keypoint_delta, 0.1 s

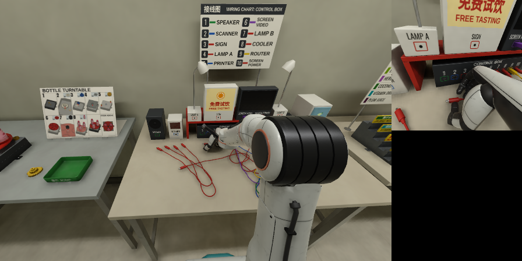R 72 623 686, -45 86 25, 47 -1 88, 13, tips 25 42 155, 24 91 156, 9 62 105, -14 57 94, -30 55 85. Base. Head -3 37. Camera 622, 0 60 80, 100 0 0

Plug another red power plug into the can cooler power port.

R499500500499500496503499504t500500500i500500500m500500500r500500500l501500499 B500500500
